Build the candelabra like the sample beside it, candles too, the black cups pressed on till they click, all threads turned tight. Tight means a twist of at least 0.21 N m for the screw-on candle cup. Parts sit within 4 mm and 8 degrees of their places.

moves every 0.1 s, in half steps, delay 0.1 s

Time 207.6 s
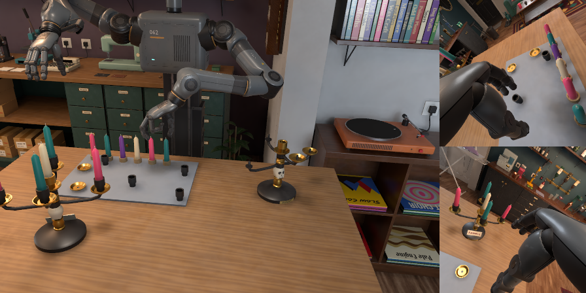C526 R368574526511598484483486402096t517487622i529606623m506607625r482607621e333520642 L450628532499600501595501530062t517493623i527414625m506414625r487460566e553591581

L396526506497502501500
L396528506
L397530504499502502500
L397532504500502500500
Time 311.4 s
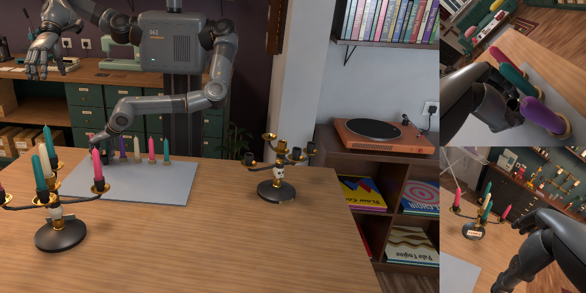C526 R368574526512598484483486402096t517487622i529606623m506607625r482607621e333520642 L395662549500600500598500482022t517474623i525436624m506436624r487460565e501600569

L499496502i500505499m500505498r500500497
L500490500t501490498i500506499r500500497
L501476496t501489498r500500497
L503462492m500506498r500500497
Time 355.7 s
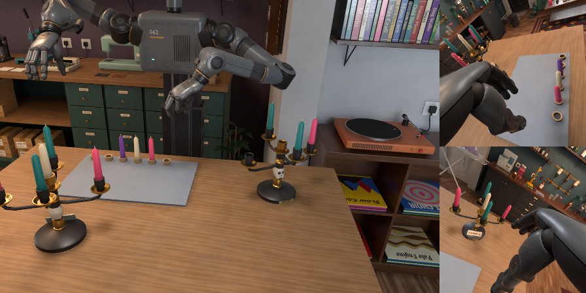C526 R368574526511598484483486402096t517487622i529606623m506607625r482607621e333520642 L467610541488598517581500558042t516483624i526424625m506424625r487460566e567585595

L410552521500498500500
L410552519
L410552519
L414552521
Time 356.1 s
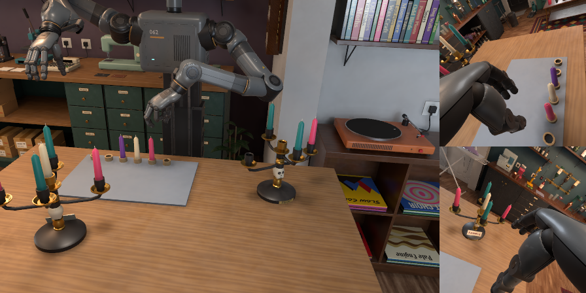C526 R368574526511598484483486402096t517487622i529606623m506607625r482607621e333520642 L445623546488598517581499559042t516483624i526424625m506424625r487460566e551599587

L426548518
L437544516
L454536511
L468526508
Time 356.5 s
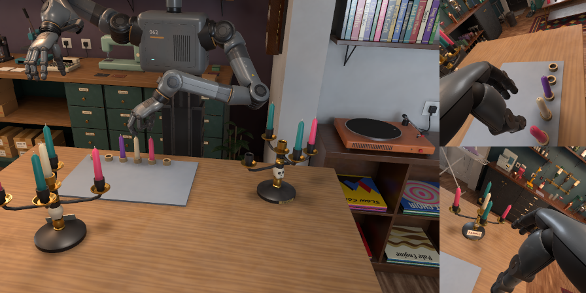C526 R368574526512598484483486402096t517487622i529606623m506607625r482607621e333520642 L432631549489598517581499558042t516483624i526424625m506424625r487460566e542604585

L483514505
hold
hold
hold
hold
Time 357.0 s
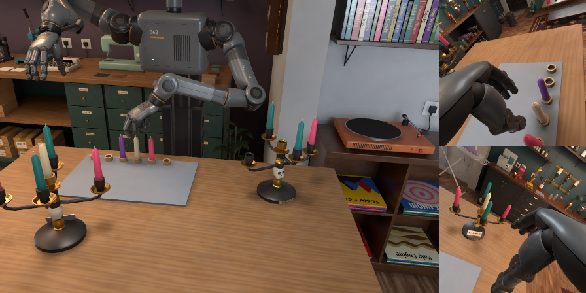C526 R368574526512598484483486402096t517487622i529606623m506607625r482607621e333520642 L429634550488598517581500559042t516483624i526424625m506424625r487460566e538606585

L494518511t501497500i500503500m500503500
L487536519t501494500i499506500m500505500
L484542522m500505500
L486538521t500495500i499506500m500505500
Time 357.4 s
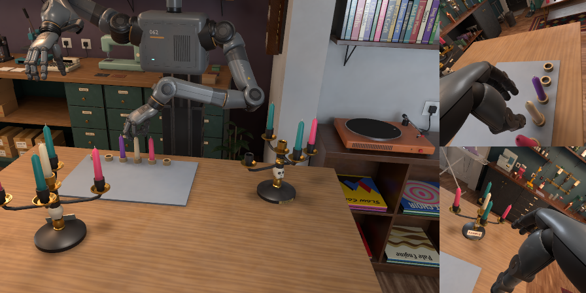C526 R368574526512598484483486402096t517487622i529606623m506607625r482607621e333520642 L427640553488598517581500558033t517478624i526429625m506428625r487460566e537609588

L490534518t500496500i499506500m500505500
L491528514t500496500i499506500m500505500
L495522509t500495500i499506500m500505500
L496514505t500495500i499506500m500505500
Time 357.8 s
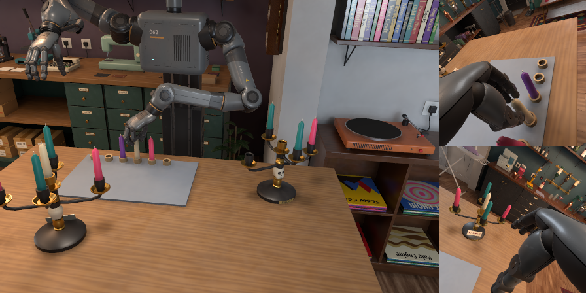C526 R368574526512598484483486402096t517487622i529606623m506607625r482607621e333520642 L425646556488598517581500558023t517474624i525435625m506434625r487460566e536611590

L499508504t500495500i499507500m500506500
Lt500495500i499507500m500506500
L500500500t500497500i500503500m500506500
Lt500500499i500501499m500506500
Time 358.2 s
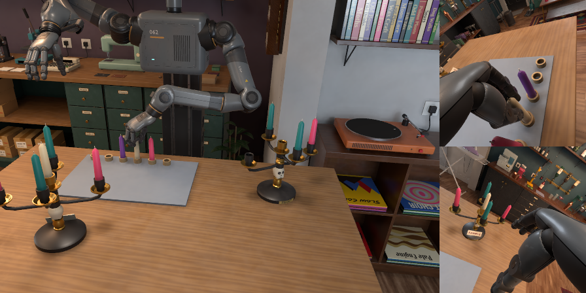C526 R368574526512598484483486402096t517487622i529606623m506607625r482607621e333520642 L425647557488598517581500558012t517470624i524442626m506441625r487460566e535611591

Lt500497499i500503498m500501499
Lt500491498i499507498m500502498
Lt501486497i499508498m500503498r500500497
hold
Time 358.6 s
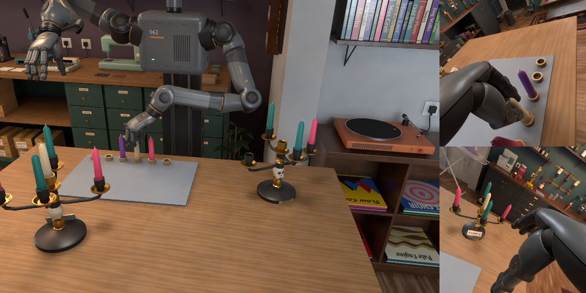C526 R368574526512598484483486402096t517487622i529606623m506607625r482607621e333520642 L425647557488598517581500558010t516469624i524443625m506442625r487460566e535611591

L500498500m500504498r500500497
L500492500m500505498r500500497
L500476500i499509498r500500497
L503458499t502488497r500500497
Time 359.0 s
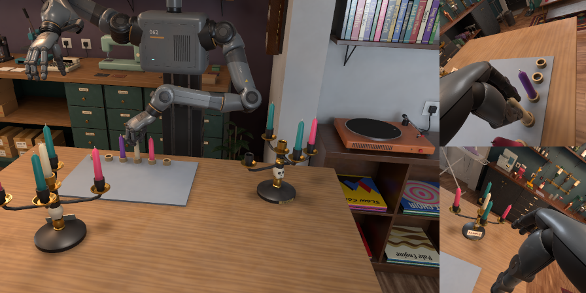C526 R368574526512598484483486402096t517487622i529606623m506607625r482607621e333520642 L425646557488598517581500558009t516469624i524443625m506442625r487460562e535611591

L510436491i499509497r500500497
L521424482
L537418473502498501500t503486496r500499498
L554418468502496501500
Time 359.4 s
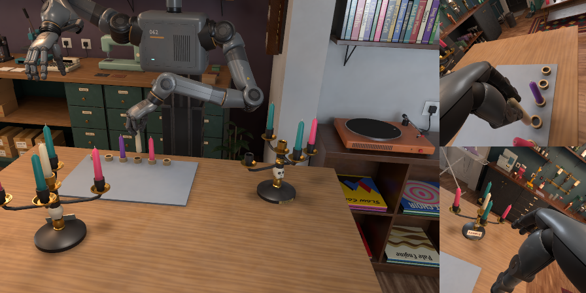C526 R368574526512598484483486402096t517487622i529606623m506607625r482607621e333520642 L428632554488598517581500559009t516469624i524443626m506443625r487460559e537608587

L568422464500496500500t503485496m500505498r500499499
L577430463i499510496m500506497r500499499
L585440464501498498500t502485495r500499499
L589448465501496498500r500499499
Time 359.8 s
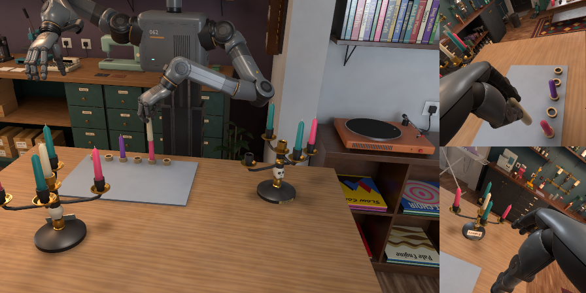C526 R368574526512598484483486402096t517487622i529606623m506607625r482607621e333520642 L443616546487598516579500561009t517469624i524443625m506443624r487458557e546601584

L593454465500496500500
L595460466500496500500
L597466466501496498500
L599470467501496498500
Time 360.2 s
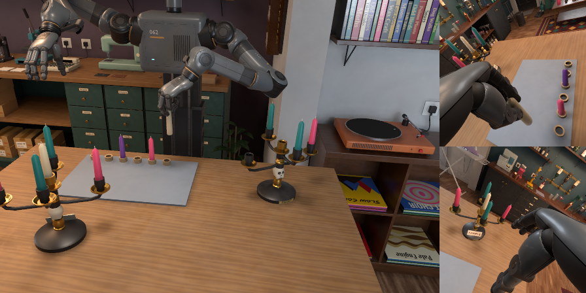C526 R368574526512598484483486402096t517487622i529606623m506607625r482607621e333520642 L463606539486598516577500564009t516469624i524443625m506443624r486457556e559592590

L599472467500496500500
L601476468500494500500
L602478468e527484539
L603480466501496498500
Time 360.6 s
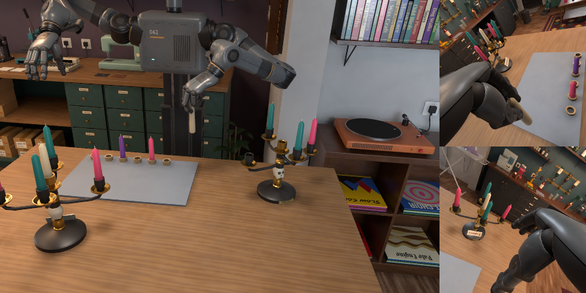C526 R368574526512598484483486402096t517487622i529606623m506607625r482607621e333520642 L488600531486598515575500567009t516469624i524443625m506443624r486457556e569585601

L603482466501494498500
L602484468
L602486470500496500500
L604488469500496500500
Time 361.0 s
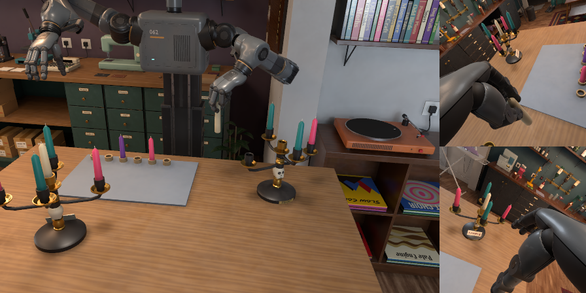C526 R368574526512598484483486402096t517487622i529606623m506607625r482607621e333520642 L507596525485598515573500569009t516469624i524443625m506443624r486457556e572583605

L604490469501496498500
L604490469501496498500
L604490469501494498500
L604492471
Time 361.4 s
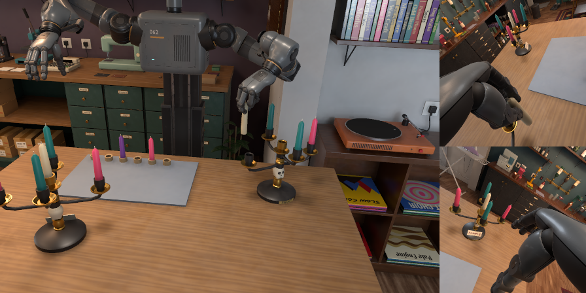C526 R368574526512598484483486402096t517487622i529606623m506607625r482607621e333520642 L530594518485598515570500571009t516469624i524443625m506443624r486457556e574581608

L604494471500496500500
L602494470498496499500t503485496
L592498475
L578500479501498498500
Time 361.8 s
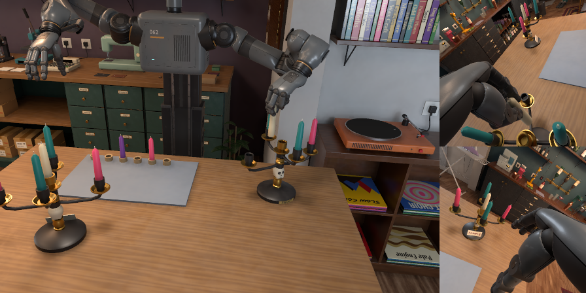C526 R368574526512598484483486402096t517487622i529606623m506607625r482607621e333520642 L552593512484598514568501573009t517469624i524443625m506443624r486457556e574577605

L558504485
L541506491
L520504497
L504500499498498499500
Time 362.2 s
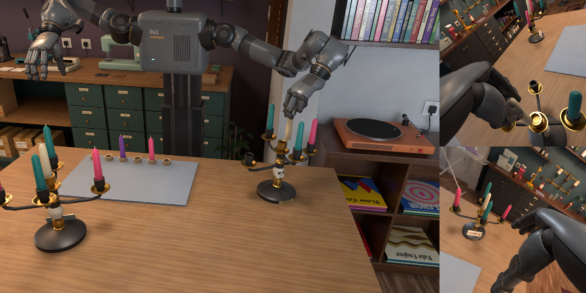C526 R368574526512598484483486402096t517487622i529606623m506607625r482607621e333520642 L564594510484598515568500574009t517469624i524443625m506443624r486457556e574575601

L500500500
hold
L497500501
L487502506
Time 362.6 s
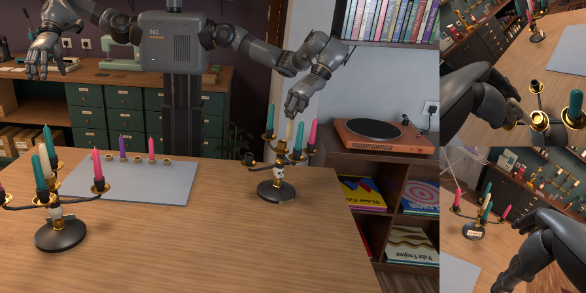C526 R368574526512598484483486402096t517487622i529606623m506607625r482607621e333520642 L564594510485598514567500574009t517469624i524443625m506443624r486457556e574575601

L479506512501500503500
L480512514
L486516510
L494520504
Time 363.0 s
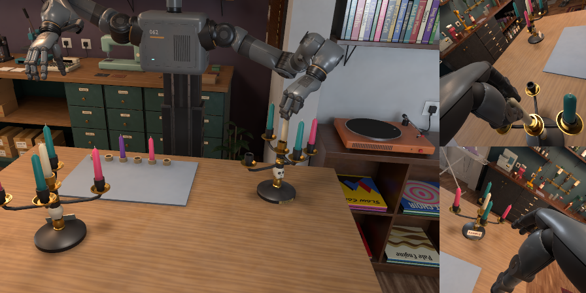C526 R368574526512598484483486402096t517487622i529606623m506607625r482607621e333520642 L561596512484598514567500574009t517469624i524443625m506443624r486457556e574577604

L497520501
L500520500
L500520500
L500516500
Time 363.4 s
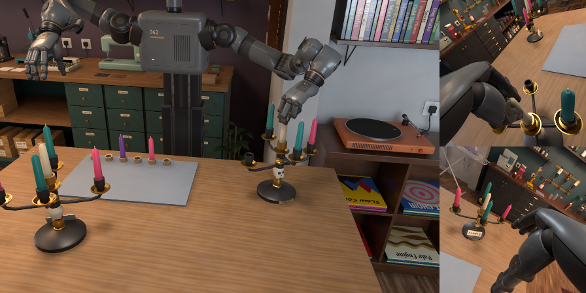C526 R368574526512598484483486402096t517487622i529606623m506607625r482607621e333520642 L560600512483598514567501574009t517469624i524443625m506443624r486457556e574579605

L500512500
L500506500
hold
hold
L500502500t502492498i500505498m500502499
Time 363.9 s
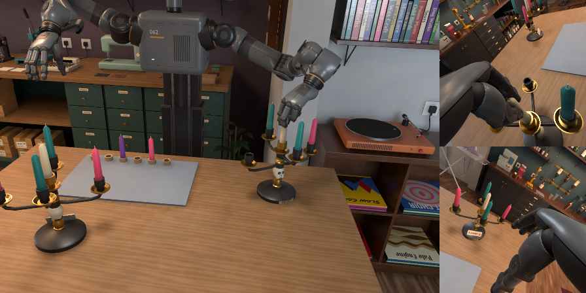C526 R368574526512598484483486402096t517487622i529606623m506607625r482607621e333520642 L560602512484598514567500574009t517469624i524443625m506443624r486457556e574580605

L500504500t500499500i500501500m500501500
L500502500t500501500i500499500m500499500
L500498500t500502500i500499500m500498500
L498484499t500502500i500498500m500497500
L490466503t500502500i500497500m500497500
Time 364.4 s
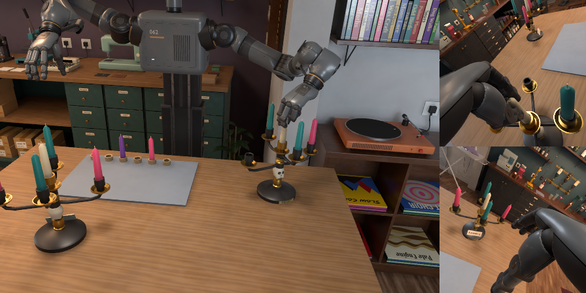C526 R368574526512598484483486402096t517487622i529606623m506607625r482607621e333520642 L560602512484598514567500574013t517471624i524442626m506442624r486457556e574580605

L466462513t500507499i501489499m500491500r500501504
L439472523502500501500t500511499i501485499m500486500r500502506
L415490530503500503500t500510499i501486499m500486500r500502507
L404508532503500503500t500505500r500501505e501516528
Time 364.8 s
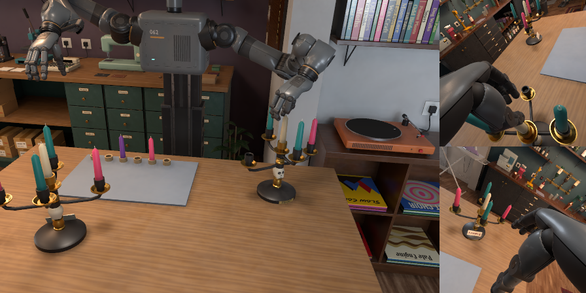C526 R368574526511598484483486402096t517487622i529606623m506607625r482607621e333520642 L553596514483598515567500574029t517478623i525432625m506433624r487459560e574579607

L402520531503500503500r500500504
L402526531503500503500
L401530533502500505500
L403532534502500505500r500500501
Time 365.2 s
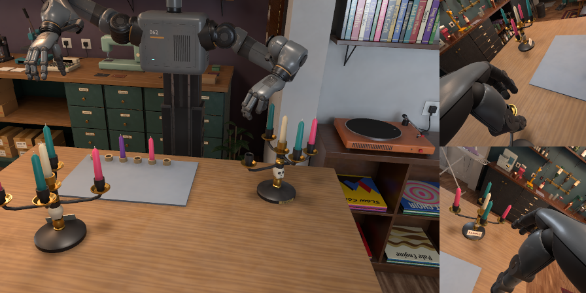C526 R368574526512598484483486402096t517487622i529606623m506607625r482607621e333520642 L532599521482597517567500574042t517483623i526424624m506424624r487460566e574583612

L404532532503500503500
L405534530503500503500
L404536532504500506500
L406538531
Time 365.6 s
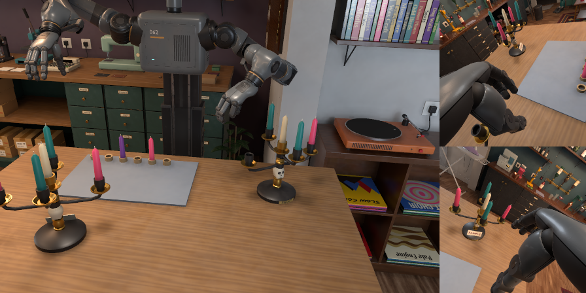C526 R368574526512598484483486402096t517487622i529606623m506607625r482607621e333520642 L511606528479596519567500574043t517483623i526424624m506424624r487460567e572587614

L406538531503500503500
L405538530503500503500
L406540531502500505500
L406540531502500505500
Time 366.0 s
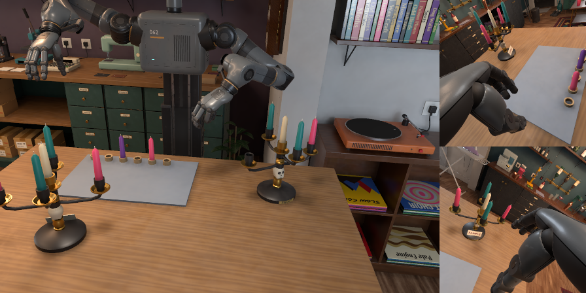C526 R368574526511598484483486402096t517487622i529606623m506607625r482607621e333520642 L487616535477595522567500574042t517483623i526424624m506424624r487460567e568593611

L406542531503500503500
L408540531503500503500
L408542531e453548488
L412542528501500503500
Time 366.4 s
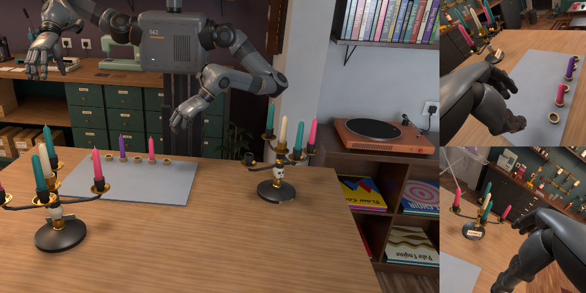C526 R368574526511598484483486402096t517487622i529606623m506607625r482607621e333520642 L470624541475594524567499574042t517483623i526424624m506424624r487460567e562599608

L421540525501500503500
L433536523501500503500
L452530517501500503500
L468524512
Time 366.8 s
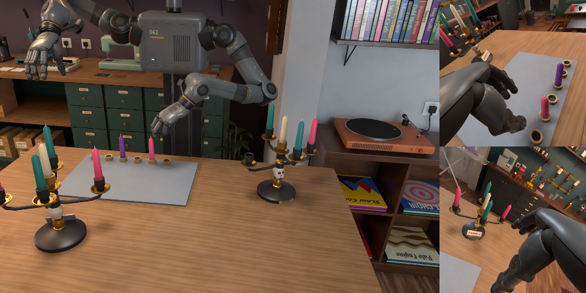C526 R368574526512598484483486402096t517487622i529606623m506607625r482607621e333520642 L452632547473593525568499574042t517483623i526424624m506424624r487460567e552608605

L485514507
L495504502
hold
hold
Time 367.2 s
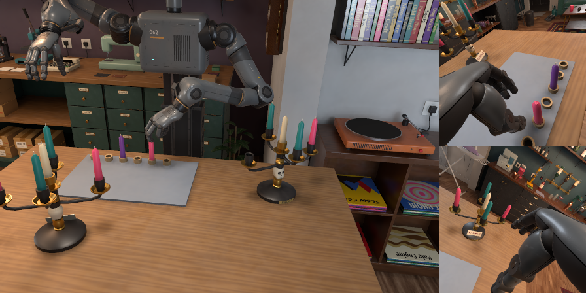C526 R368574526512598484483486402096t517487622i529606623m506607625r482607621e333520642 L447636549473593525568500574042t517483623i526424624m506424624r487460567e549610605

L490516509t500495500i500504500m500505500
L479532518
L475536523i500504500m500505500
L475532523t500496500i500504500m500505500
